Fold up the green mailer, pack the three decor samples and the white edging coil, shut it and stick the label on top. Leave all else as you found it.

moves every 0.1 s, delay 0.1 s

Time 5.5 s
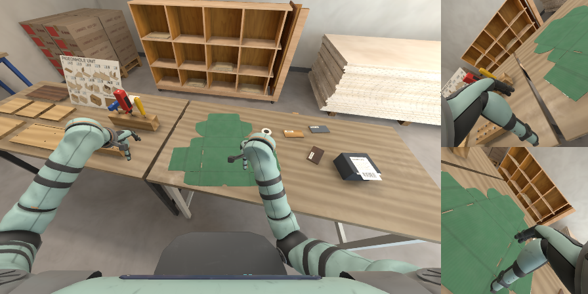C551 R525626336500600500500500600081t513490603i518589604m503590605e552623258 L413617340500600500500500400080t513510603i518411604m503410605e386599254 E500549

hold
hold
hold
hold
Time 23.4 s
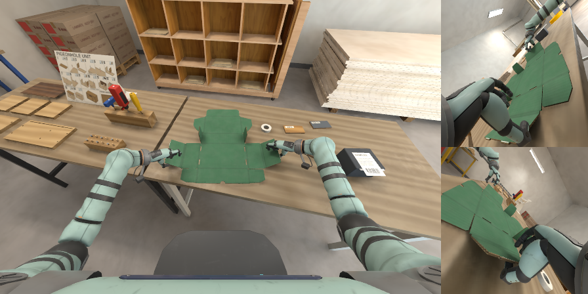C551 R562643354468593519420463546018t514518591i514560592m505537562e593612265 L454640337532591524426540447037t513495595i513427596m505463562e406618246 E500549

R498487500 L552494482502492497500e534519480
R498488499 L551494481503492497500e540518479
R498487499 L551494481503492497500
R498487498 L550494481502491497500e537510480
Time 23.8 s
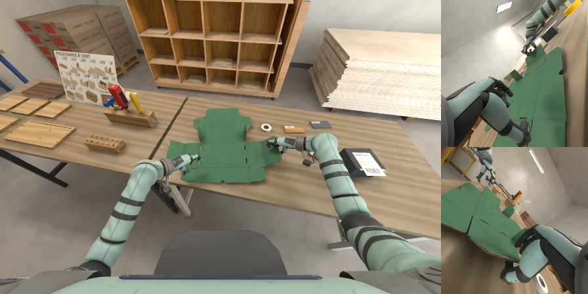C551 R561639354468593519420463546018t514518591i514560592m505537562e594612265 L474638330533589531434545440037t513495595i513427596m505463562e419624238 E500549

R498487499 L548496482502491497500e528505482
R498488499 L544500482503490497500e525503480
R497486499 L528514483505487496500e520501470
R496486499 L511527485507486495500e514499465
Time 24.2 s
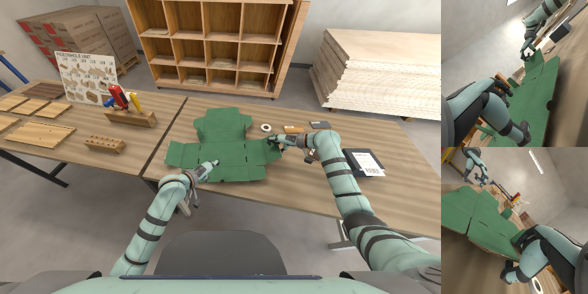C551 R560634354468593519420463547018t514518591i514560592m505537562e595611265 L494638323532586539446550432037t513495595i513427596m505463562e433628230 E500549

R496490499 L503525495506490497500e506499482
R498494499 L500516508503495498500e502501503
L498508516e501501514
L498502516
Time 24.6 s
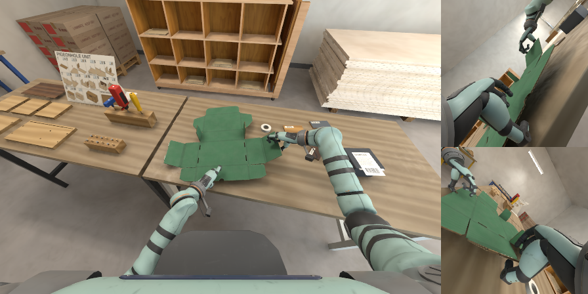C551 R559631354468593519420463546018t514518591i514560592m505537562e596610266 L496647324530582549458557430037t513495595i513427596m505463562e437627222 E500549

L499498510
R499498499
hold
Rt500500499
